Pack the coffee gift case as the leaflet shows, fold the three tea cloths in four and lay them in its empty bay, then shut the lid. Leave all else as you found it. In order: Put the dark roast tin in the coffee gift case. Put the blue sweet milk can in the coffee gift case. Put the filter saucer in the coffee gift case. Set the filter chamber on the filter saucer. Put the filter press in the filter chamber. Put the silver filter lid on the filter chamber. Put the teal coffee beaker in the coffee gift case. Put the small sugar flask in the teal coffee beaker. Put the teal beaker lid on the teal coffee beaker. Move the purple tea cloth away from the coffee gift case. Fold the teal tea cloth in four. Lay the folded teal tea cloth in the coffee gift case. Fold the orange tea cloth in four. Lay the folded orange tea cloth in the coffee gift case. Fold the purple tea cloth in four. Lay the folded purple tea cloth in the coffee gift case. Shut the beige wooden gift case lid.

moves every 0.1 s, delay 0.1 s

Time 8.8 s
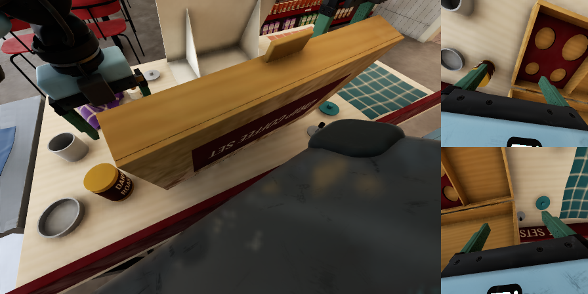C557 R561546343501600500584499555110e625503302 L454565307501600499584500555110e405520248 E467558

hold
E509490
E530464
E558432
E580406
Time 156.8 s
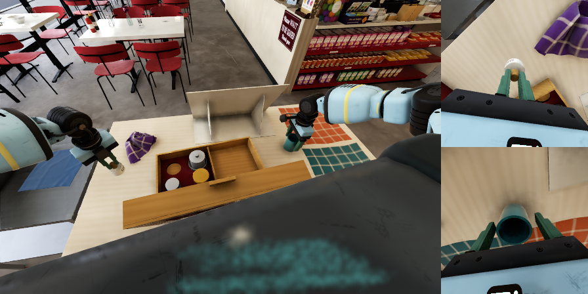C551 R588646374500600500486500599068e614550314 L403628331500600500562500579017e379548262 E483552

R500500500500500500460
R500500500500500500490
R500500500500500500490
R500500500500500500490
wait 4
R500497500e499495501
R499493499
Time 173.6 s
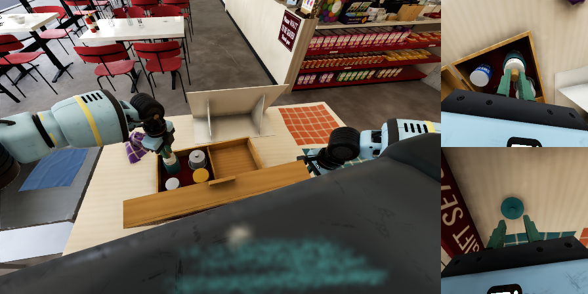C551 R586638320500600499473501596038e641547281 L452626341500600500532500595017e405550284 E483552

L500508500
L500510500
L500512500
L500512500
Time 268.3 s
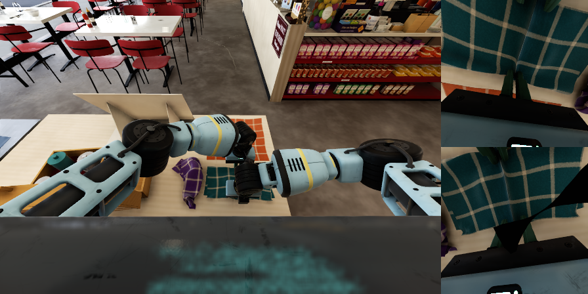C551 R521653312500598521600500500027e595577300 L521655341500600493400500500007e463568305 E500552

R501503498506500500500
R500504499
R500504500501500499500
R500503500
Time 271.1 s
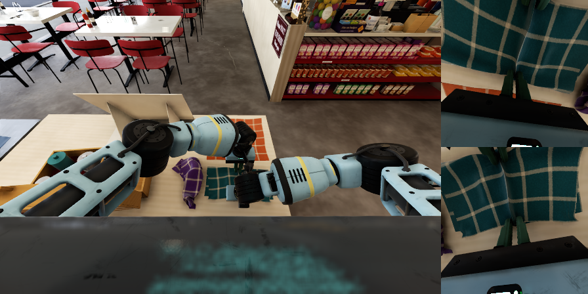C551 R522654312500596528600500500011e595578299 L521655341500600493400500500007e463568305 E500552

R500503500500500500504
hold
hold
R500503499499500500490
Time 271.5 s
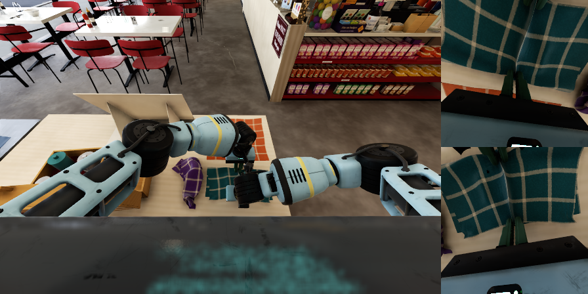C551 R522654312500596528600500500003e595578300 L521655341500600493400500500007e464568305 E500552

hold
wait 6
R501501500 L499500500
R501498500 L499497500
R500494500 L500493500500500500495
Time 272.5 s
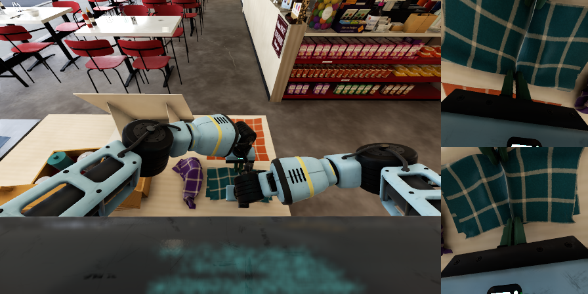C551 R522654312500596527600500500003e595578299 L521655341500600493400500500007e463567306 E500552

R500490499e501492503 L500489500
R500488499 L500487500
R500485500499500500500 L500485500
R500483500 L500482500
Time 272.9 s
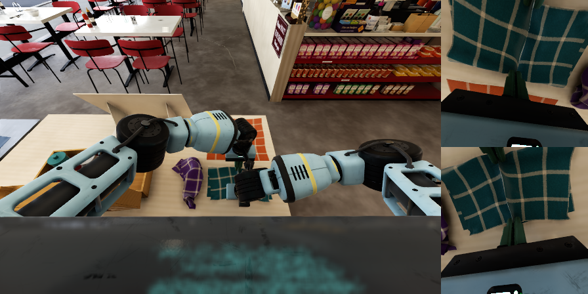C551 R522650312500596527600500500003e596575301 L521650341500600493400500500002e461563307 E500552

R500480500499499500500 L500480500
R499479500 L500479499
R499479500499500500500 L500479499
R500479500e502487504 L500479501
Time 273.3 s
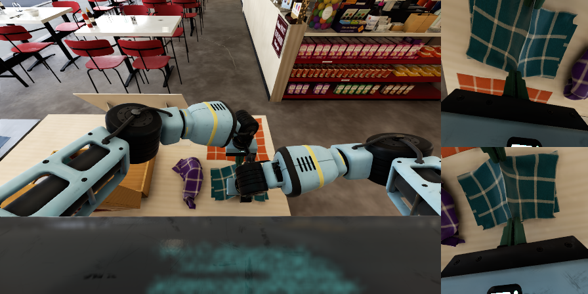C551 R521641312500597526600500501003e597571302 L521640341500600494400500500002e458557309 E500552

R500479500499500500500e502486504 L500480501499500501500
R500479501499500500500e502487504 L500479501
R500479501 L500479501
R500479501499500500500 L500479501
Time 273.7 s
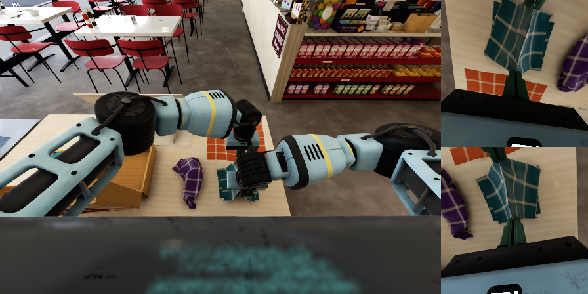C551 R521631312500597525600500501003e598565303 L521631341500600493400500500002e457552310 E500552

R500479501499500500500 L500479501
R500479501498500500500 L500479501
R500479501 L500479501
R500481501 L500481501
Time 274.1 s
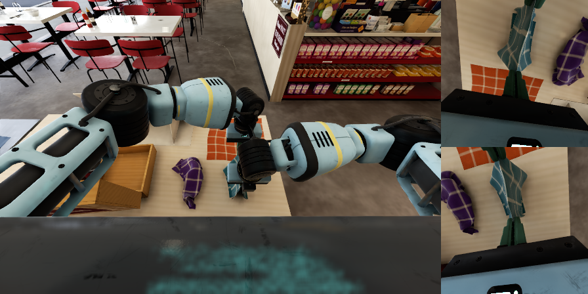C551 R522622313500597523600500501003e598560304 L521621342500600493400500500002e456546311 E500552

R500484501 L500484501
R500486501 L500486501
R500489500499500500500e500490502 L500489500
R500492500 L500492500
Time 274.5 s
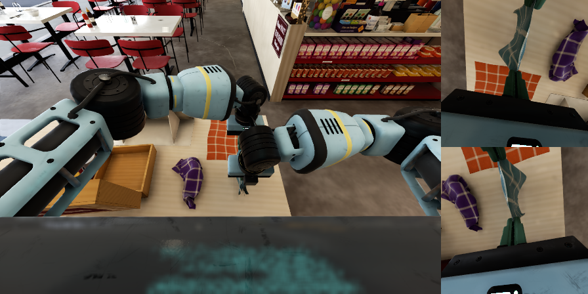C551 R522615313500597523600500501003e599556305 L521615342500600493400500500002e455543311 E500552

R500494500 L500494500
R500497500
hold
hold
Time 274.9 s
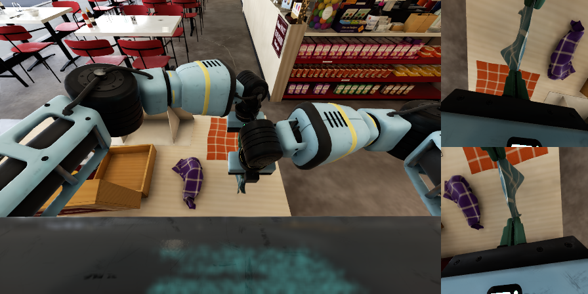C551 R522612313500598522600500501003e599555305 L521612342499600493400499500002e455542311 E500552

hold
hold
hold
hold
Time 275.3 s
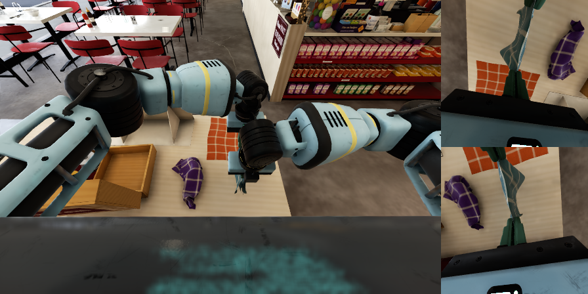C551 R522612313500597522600500501003e599555305 L521612342499600493400499500002e455542311 E500552

hold
hold
hold
hold
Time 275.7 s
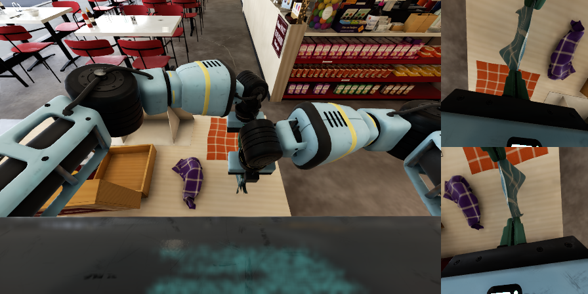C551 R522613313500597522600500501003e599555305 L521612342499600493400499500002e455542311 E500552

hold
hold
hold
hold
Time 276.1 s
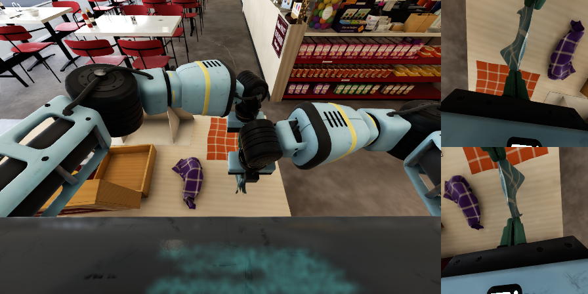C551 R522613313500597522600500501003e599555305 L521612342499600493400499500002e455542311 E500552

hold
hold
R499499501500498500500 L498499500500498500500
R499499501500496500500 L495498500500496500500
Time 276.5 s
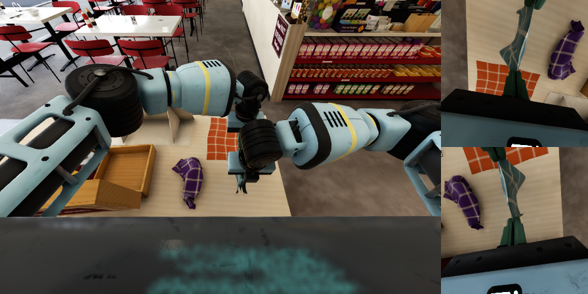C551 R521613313500597522600500501003e599555305 L521612342499600493400499500002e454542311 E500552

R499498502500494500500 L493498500500494500500
R498497502500492500500 L491497500500492500500
R498496503500490500500 L489496499500490500500
R498495504500488500500 L486495499500488500500
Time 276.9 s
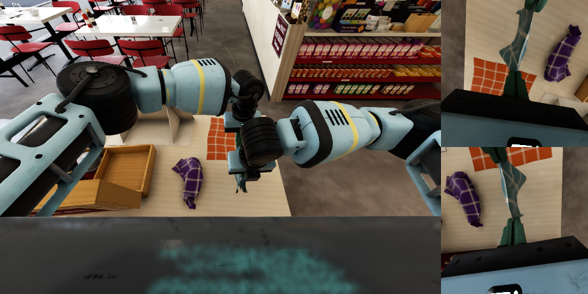C551 R521611314497597522599500514003e599554305 L517611342500600493401500487002e450540312 E500552

R497494504500486500500 L484495499500486500500e482490501
R497494504499485500500 L484494499500485499500
R497494505499485500500 L484494499500484499500
R497494505500485500500 L483494499500484500500
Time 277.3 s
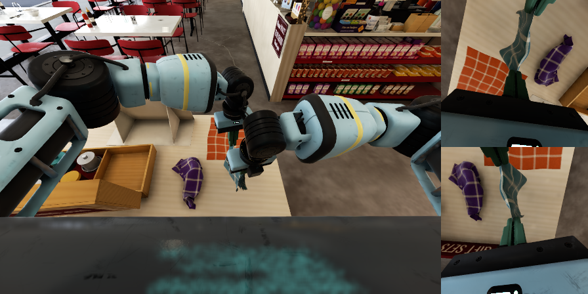C551 R520609316493598520595500532003e601552305 L511609341502600494405500468002e441537312 E500552

R497494505500485500500 L483494499500485500500
R497494504500485500500 L483494499500485500500
R497494504500485500500e502493499 L482494499500484500500
R496494505500484500500e501493500 L482494499500484500500
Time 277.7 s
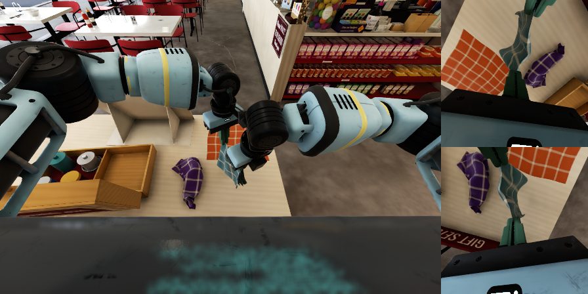C551 R518606318488598518583500556003e602549305 L503606341504600495417500444002e433534311 E500552

R495495505500484500500e500494500 L483494498500485500500
R494496505499485500500 L483496497499485500500
R491495507500485500500 L482495498500485500500
R489497508500484500500 L480498497500485500500
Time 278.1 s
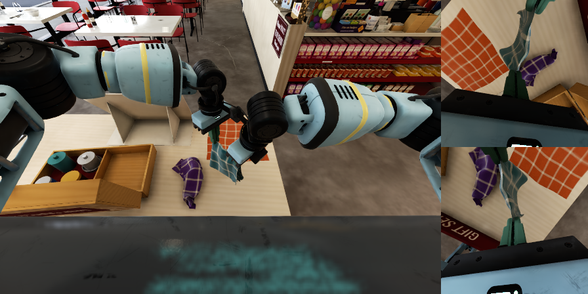C551 R516604321485598515570500571003e600548305 L496604340505600495430500428002e425531310 E500552

R487497509500484500500 L479498496500485500500
R485498509500485500500 L479498496500484500500
R485498509500485500500 L479498496500484500500
R485498509500485500500 L479498496500485500500
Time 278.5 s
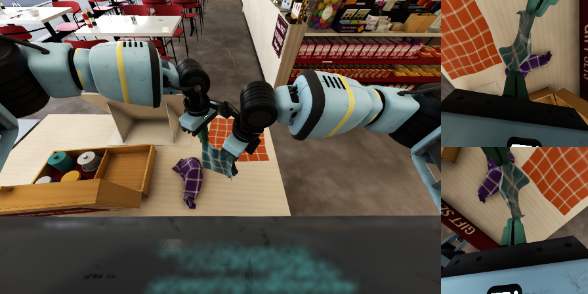C551 R510603324482598511551500586003e595548307 L487603339506600497449500414002e415529307 E500552

R485498510500484500500 L479498495500485500500
R485499510500484500500 L479499495499484500500
R485498510500485500500 L479499496499484500500
R485498509500485500500 L479498496500485500500
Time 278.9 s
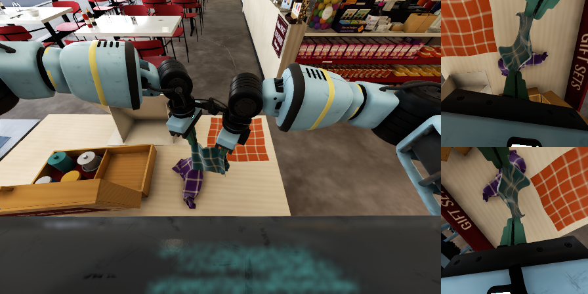C551 R503603329481598506529500596003e589548310 L478603337506600498471500404002e407527304 E500552

R486498508500486500500 L481498496500486500500
R487499507500487500500e485497504 L483499496500487500500
R489499507501489500500 L485499497500489500500e488494492
R491499506500491500500 L488498498500491500500
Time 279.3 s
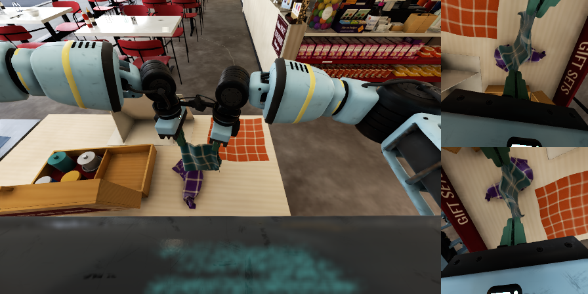C551 R497602332480598501509500600003e582547311 L469602335507600500492500400002e400525300 E500552

R494499504500493500500 L491498498500494500500
R496500502500495500500 L493501498500496500500
R498499502 L497500499500498500500
L500499500500499500500
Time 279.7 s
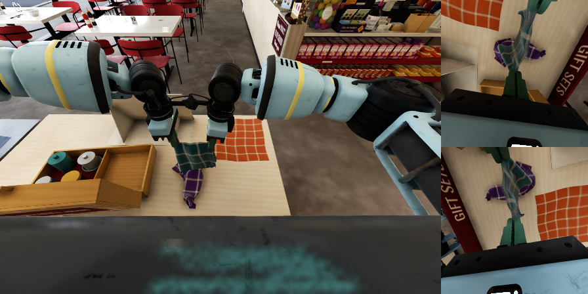C551 R495602334481598500499500600003e580547312 L466602334507600500500500400002e397525298 E500552

R500500500
L500500500
hold
hold
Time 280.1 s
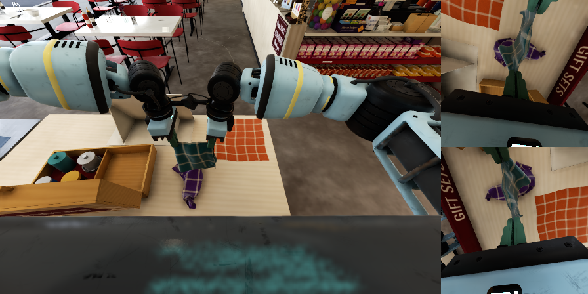C551 R495602334480598500500500600003e579547312 L466601334507600500501500400002e397525298 E500552

hold
hold
hold
hold
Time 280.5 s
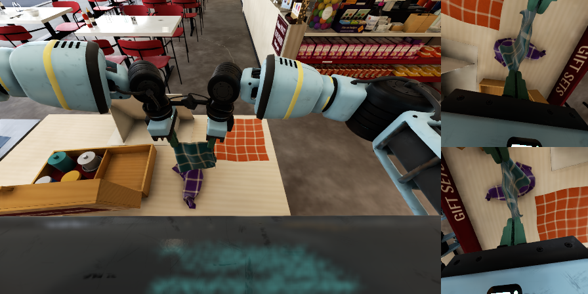C551 R495602334481598500500500600003e579547312 L466602334507600500501500400002e397525298 E500552

hold
hold
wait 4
B500502500
B500506500
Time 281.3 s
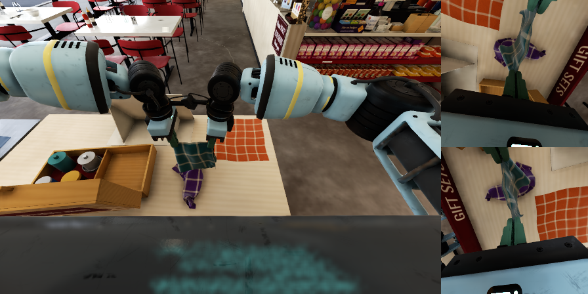C551 R495602334480598500500500600003e579547312 L466601334507600500501500400002e397525298 E500552

B500511500
B500515500
B500518500
B500522500
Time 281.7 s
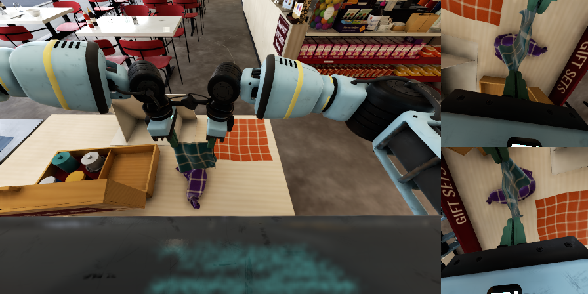C551 R495602334480598500500500600003e581547312 L466602334507600500501500400002e398525298 E500552

B500525501
B500528501
B500531500
B500533500
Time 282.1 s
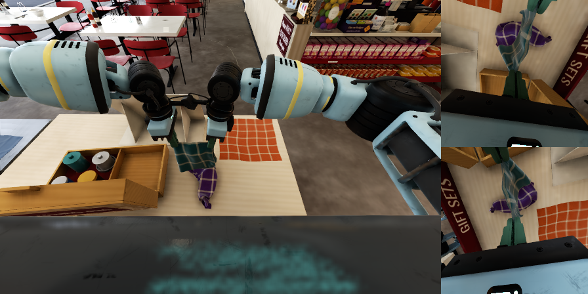C551 R495602334480598500500500600003e581547312 L466601334507600500501500400002e399525298 E500552

B500534500
B500536501
B500537501
B500538500
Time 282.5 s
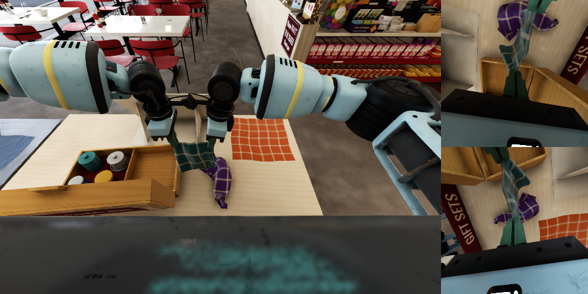C551 R495602334480598500500500600003e579547312 L466601334507600500501500400002e397525298 E500552

B500538500
B500538500
B500537501
B500535501
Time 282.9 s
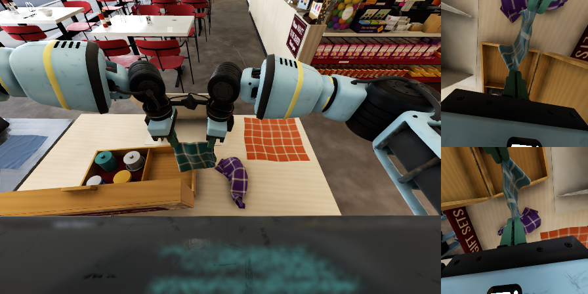C551 R495602334481598500500500600003e579547312 L466602334507600500501500400002e397525298 E500552

B500533500
B500532500
B500529500
B500526500
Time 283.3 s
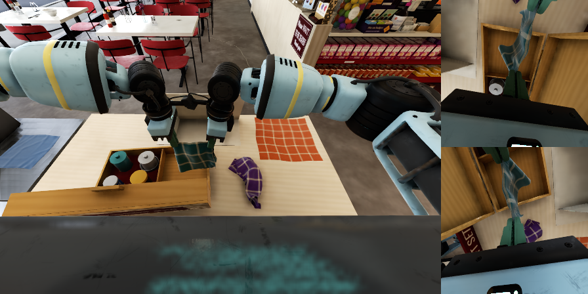C551 R495602334481598500500500600003e580547312 L466602334507600500501500400002e398525298 E500552

B500523500
B500520500
B500516501
B500512501
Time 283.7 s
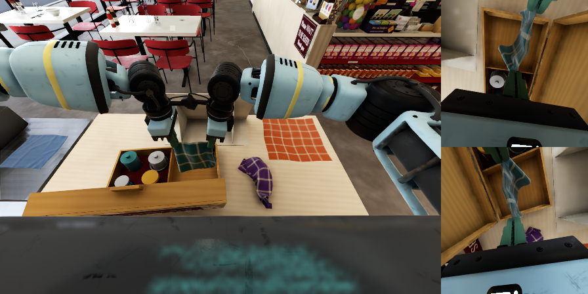C551 R495602334481598500500500600003e581547312 L466602334507600500501500400002e398525299 E500552

B500508500
B500504499
hold
hold
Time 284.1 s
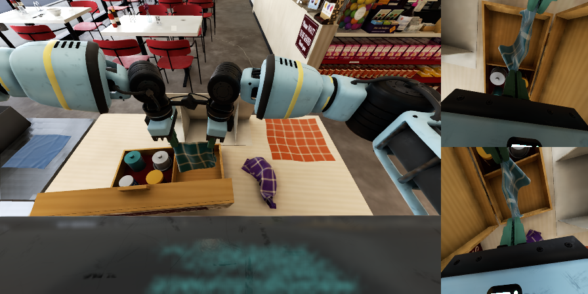C551 R495602334481598500500500600003e579547312 L466602334507600500501500400002e397525298 E500552

hold
hold
hold
R500500502 L500500502
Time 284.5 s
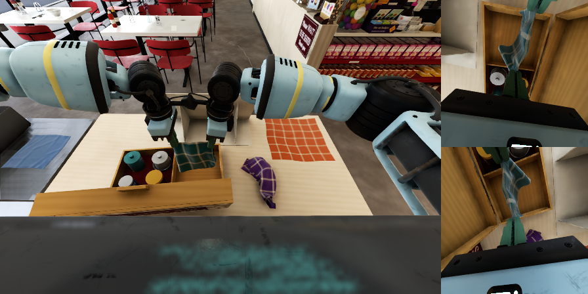C551 R495602334481598500500500600003e580547312 L466602334507600500501500400002e397525298 E500552

R500501505501500500500 L500501504501500500500
R499502508501499500500 L499502507
R498502510501499500500 L498502510501500500500
R497502512502499500500 L498502512502500500500
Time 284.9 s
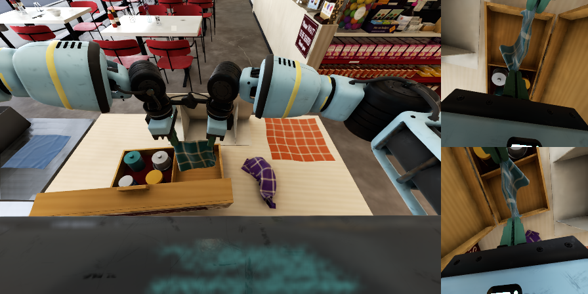C551 R494602337481598501499499600003e578548312 L465602337507600501501501400002e398525299 E500552

R498503515503499500500 L498503514503500500500
R498504518503499500500 L498503516503500500500
R497504520503499500500 L498503518503500500500
R497504521504498500500 L497503520504500500500
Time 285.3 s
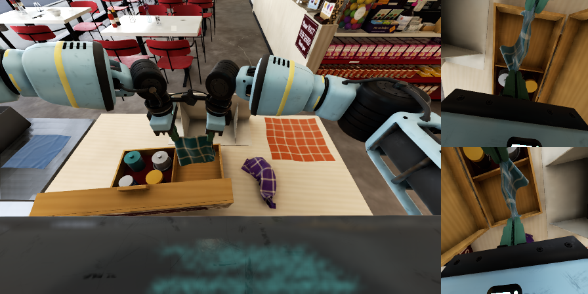C551 R493604346481598505497494600003e575548312 L464604345507600506501506400002e399527300 E500552

R497504521504498500500 L497504520504500500500
R497504521503499500500 L497504519503501500500
R497503521503499500500 L497504519503500500500
R497504521504499500500 L497504519503500500500
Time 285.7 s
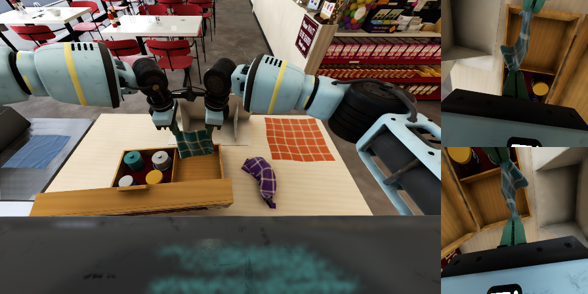C551 R492605354481598509495490599003e571549313 L463605353507599510500510401002e401529302 E500552

R497506519504499500500 L498506517503500500500
R498510514e491501500 L498510513503500500500
R499513509501499500500 L499513508
R500515502 L500515501500500500500
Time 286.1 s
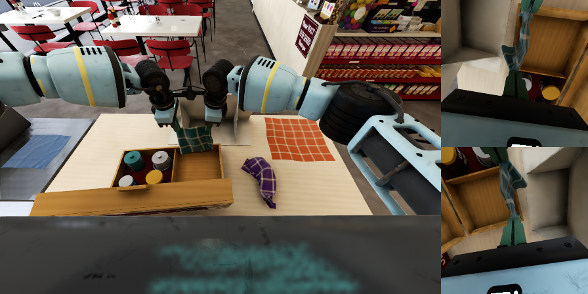C551 R491610361481597512493487599003e567551313 L462610359507599514500514401002e403532303 E500552

R500517495499500500500 L500517495498500500500
R501515489497500500500 L501515490497500500500
R502512485495500500500 L501512485496500500500
R502512482495500500500 L501512482495500500500
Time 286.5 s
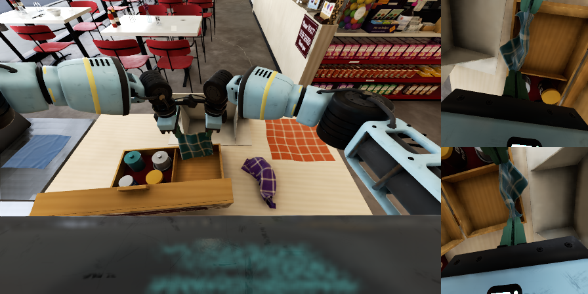C551 R492616356481598508493491599003e568555312 L463616355507599510500510400002e403535303 E500552

R501512482495500500500 L502512481495500500500e499502500
R501512482494500499500 L502512482495500500500e499502500
R502512482494500499500 L501512483494500500500e499504500
R501510484495500500500 L501511484495500500500
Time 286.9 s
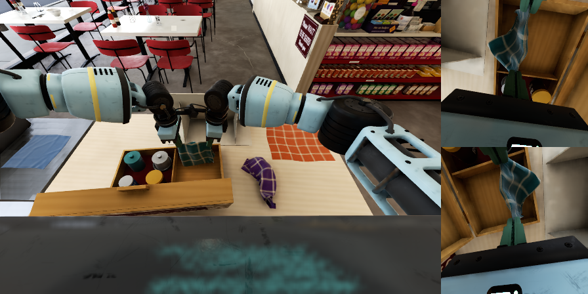C551 R492621348482598500493499600003e570558312 L463621346507600502500502400002e402536303 E500552

R501509487496500500500 L501510486496500500500
R501508489497500500500 L501508488496500500500
R501507491497500500500 L500507491497500500500
R501505493 L501505494498500500500
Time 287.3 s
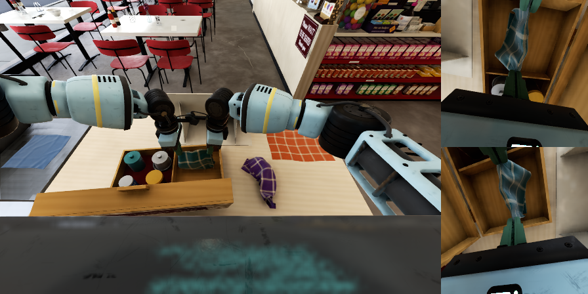C551 R493625343481598495494504600003e571560311 L464625341507600496500496400002e402538303 E500552

R500503495498499500500 L501503495498500500500
R500502497
L500501499
hold
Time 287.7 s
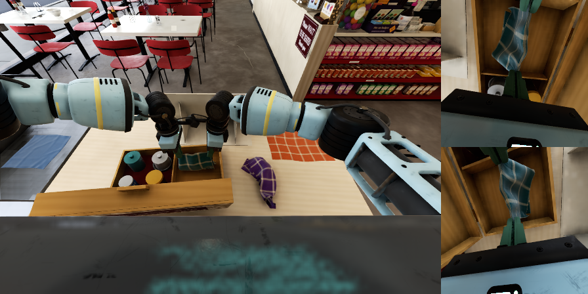C551 R493626342481598493493506600003e571561311 L464626340507600495500495400002e402539303 E500552

hold
hold
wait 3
R500502499 L500501499
R500504497 L500503497499500500500
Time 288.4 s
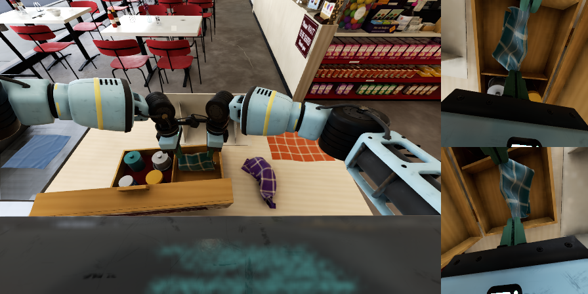C551 R493626342481598493493506600003e571561311 L464626340507600495500495400002e402539303 E500552

R501506495499501500500 L500506495
R501507494498501500500 L501508494498500500500
R501509492497500500500 L501510492498500500500
R501511491497500500500e501504499 L501511491497500500500
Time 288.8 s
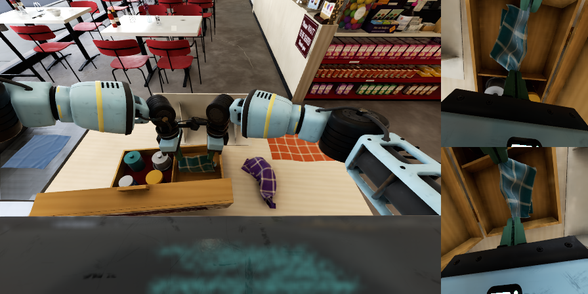C551 R493629339481598491494508600003e572563310 L464629337507599492500492400002e402541304 E500552

R501513490497500500500e502505499 L501513489497500500500
R500514489497500501500e502507498 L501514488497500500500
R501514488496500500500 L501514488497500500500
R501513488496500500500 L501513489496500500500
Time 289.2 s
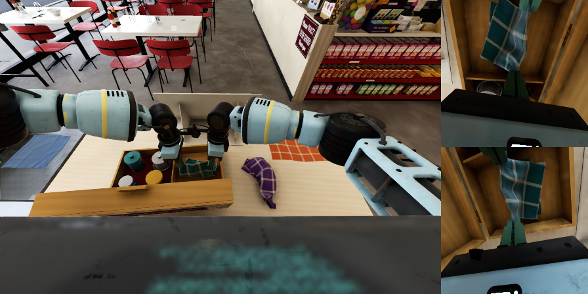C551 R493635335481597487493512599003e572566309 L464634333507599488500488401002e403544304 E500552

R501515488497500500500 L501515487496500500500
R501515488497500500500 L501515488497500500500
R501513488497500500500 L501514488497500500500
R501514488496500500500 L501514488496500500500
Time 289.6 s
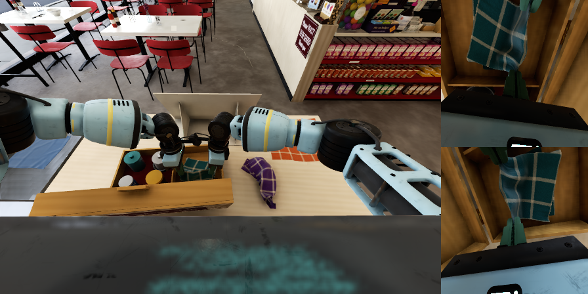C551 R494641329481596482494517598003e573570308 L465640327507598483500483401002e403548304 E500552

R501514489497500500500 L501513489497500500500
R501512491497500500500 L501512490497499500500
R501510492 L501510492
R501508493498500500500 L500509493498500500500
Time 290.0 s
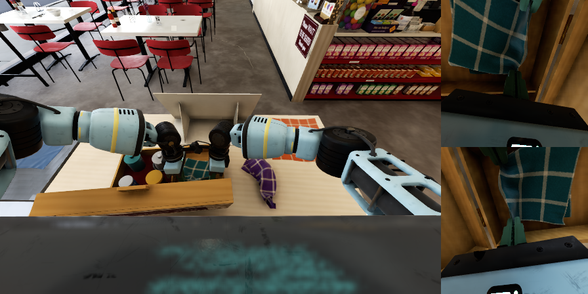C551 R494646325481596477494522597003e573574307 L465646323507597478500478402002e404552304 E500552

R501506494 L500507495
R500505496499500500500 L500504497499500500500
R500502498499500500500 L500502498
L500501499
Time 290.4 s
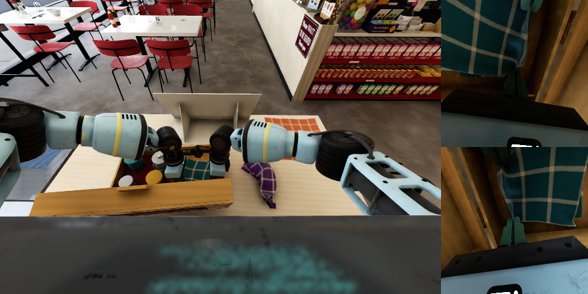C551 R494649323481595476494524597003e573575306 L465648321507597476500476403002e404553304 E500552

hold
hold
R500500501500500500514 L500500500500500500515
hold
